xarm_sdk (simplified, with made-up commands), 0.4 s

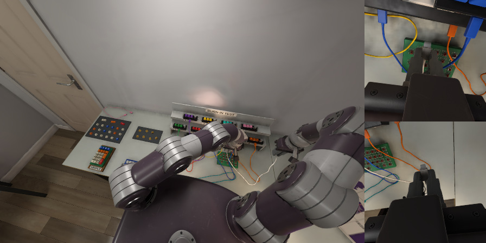R 401 -412 232, 6 0 -100, 0 -100 0, 11. L 440 -193 84, 13 1 -99, 1 -100 -1, 13. Base. Camera 14 13 908, 57 13 -81, 22 -97 0
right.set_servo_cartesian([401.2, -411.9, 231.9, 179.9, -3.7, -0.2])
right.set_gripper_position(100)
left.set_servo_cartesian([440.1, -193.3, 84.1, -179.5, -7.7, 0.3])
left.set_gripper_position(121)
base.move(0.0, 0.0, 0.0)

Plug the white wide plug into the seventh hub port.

right.set_servo_cartesian([401.2, -411.9, 231.9, 180.0, -3.6, -0.2])
right.set_gripper_position(1)
left.set_servo_cartesian([458.9, -192.8, 42.6, -179.9, -8.1, 0.3])
left.set_gripper_position(0)
base.move(0.1, 0.0, 0.0)
